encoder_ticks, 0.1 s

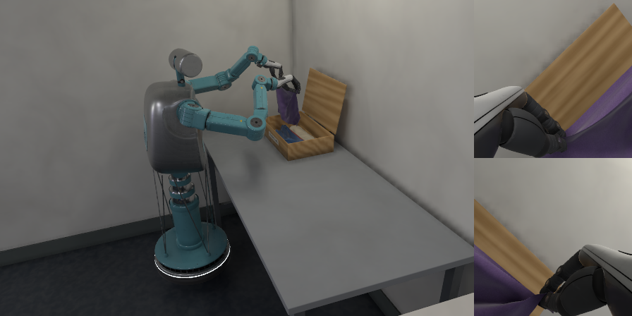R joints 81 28 -53 107 10 -79 55, 663 -131 353, 67 0 -74, 74 0 67, 0, tips 14 42 124, 21 50 125, 2 46 125. L joints 93 16 -46 80 36 -94 39, 663 120 347, 20 -1 -98, -98 3 -20, 0, tips 15 -40 126, 21 -51 126, 2 -49 125. Torso joints 260. Base. Camera -161 -1946 963, 22 87 -44, 95 -29 -8
2970,2369,1448,3261,2164,1144,2676,0,14,42,124,21,50,125,2,46,125,3109,2235,1519,2963,2462,974,2491,0,15,-40,126,21,-51,126,2,-49,125,260,0,0,2048

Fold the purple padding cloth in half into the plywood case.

2985,2358,1435,3200,2173,1186,2676,0,19,70,110,20,33,117,5,37,120,3114,2221,1514,2906,2448,1023,2470,0,19,-73,111,19,-30,116,5,-39,120,260,0,0,2048
